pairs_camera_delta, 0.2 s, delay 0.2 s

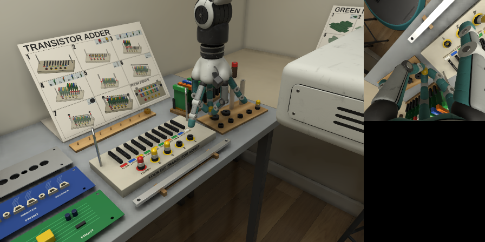R 82 -35 753, 4 86 50, -62 -37 69, 9, tips 0 -12 146, 100 -32 139, 8 11 146, -7 10 146, -99 -32 140. Base. Camera 441, -4 -86 -50

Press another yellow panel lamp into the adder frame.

position x=-71 y=+26 z=-55 rotation rx=-0.4 ry=-5.6 rz=-3.1 grip=-9 thumb thumb_x=+0 thumb_y=+20 thumb_z=-14 index index_x=-9 index_y=+3 index_z=+5 middle middle_x=-10 middle_y=-14 middle_z=-11 ring ring_x=+11 ring_y=-15 ring_z=-12 little little_x=-1 little_y=+0 little_z=-1 | base forward=+0 left=+0 turn_left=+0.0
